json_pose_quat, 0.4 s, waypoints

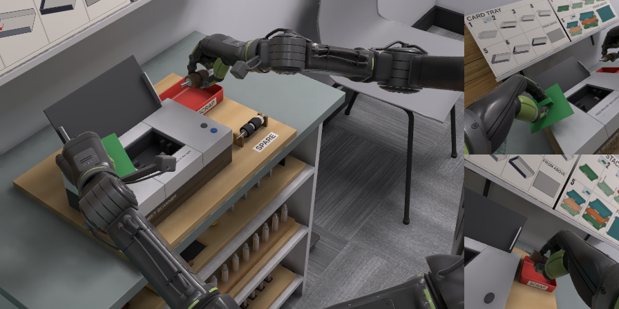R 638 -236 158, 53 1 -85, 79 -36 49, 7, tips 15 31 124, 15 60 125, 7 45 62, -10 43 56, -22 41 51. L 689 78 172, 28 -53 -80, -70 46 -55, 9, tips 14 -36 124, 23 -60 125, 6 -60 126, -10 -44 56, -22 -42 51. Base. Camera 171 812 952, 26 -70 -66, -94 -35 0
{"right": {"position": [0.638, -0.236, 0.158], "rotation": [0.153, 0.793, 0.543, 0.229], "gripper": 0.007, "thumb": [0.015, 0.031, 0.124], "index": [0.015, 0.060, 0.125], "middle": [0.007, 0.045, 0.062], "ring": [-0.010, 0.043, 0.056], "little": [-0.022, 0.041, 0.051]}, "left": {"position": [0.689, 0.078, 0.172], "rotation": [0.012, -0.415, 0.853, -0.316], "gripper": 0.009, "thumb": [0.014, -0.036, 0.124], "index": [0.023, -0.060, 0.125], "middle": [0.006, -0.060, 0.126], "ring": [-0.010, -0.044, 0.056], "little": [-0.022, -0.042, 0.051]}, "base": [0.000, 0.000, 0.000]}

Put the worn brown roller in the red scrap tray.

{"right": {"position": [0.674, -0.296, 0.126], "rotation": [0.199, 0.786, 0.537, 0.233], "gripper": 0.000, "thumb": [0.017, 0.049, 0.118], "index": [0.019, 0.042, 0.118], "little": [-0.021, 0.041, 0.051]}, "left": {"position": [0.690, 0.078, 0.172], "gripper": 0.000, "thumb": [0.015, -0.052, 0.118], "index": [0.022, -0.053, 0.123], "middle": [0.006, -0.053, 0.124], "ring": [-0.010, -0.044, 0.055]}}
